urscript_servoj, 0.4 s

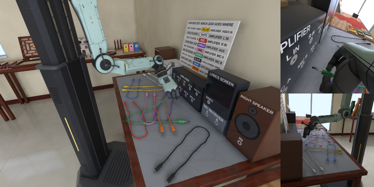R joints -42 -2 87 -41 -84 117, 481 164 835, 27 12 -95, 41 -91 0, 2, tips 24 40 128, 25 68 130, 8 55 75, -14 52 67. Torso joints 803. Base. Camera 462 -630 1310, -23 84 -49, 97 22 -6
servoj([-0.7273, -0.0288, 1.5271, -0.7097, -1.4692, 2.0399])
rq_move(250)
set_thumb([0.024, 0.040, 0.128])
set_index([0.025, 0.068, 0.130])
set_middle([0.008, 0.055, 0.075])
set_ring([-0.014, 0.052, 0.067])
set_torso([0.803])
set_base([0.000, 0.000, 0.0000])

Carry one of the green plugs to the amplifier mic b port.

servoj([-0.7172, -0.0087, 1.4806, -0.7212, -1.4086, 2.0487])
rq_move(255)
set_thumb([0.026, 0.048, 0.125])
set_index([0.026, 0.061, 0.127])
set_middle([0.008, 0.054, 0.076])
